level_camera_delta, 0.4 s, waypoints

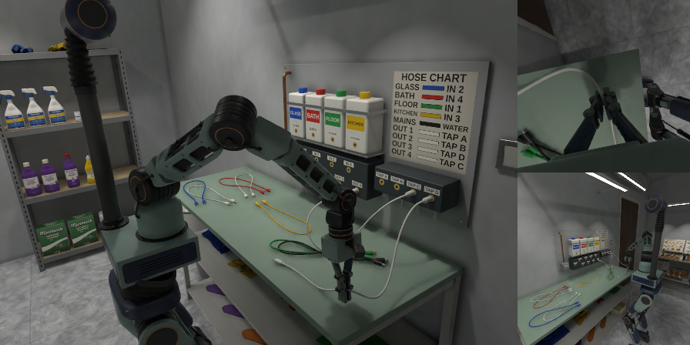R 198 649 832, 5 100 -7, -82 0 -57, 3. Base. Camera 700, -2 32 95, 100 6 0

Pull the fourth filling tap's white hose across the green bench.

R500515501501500500543 B500500500
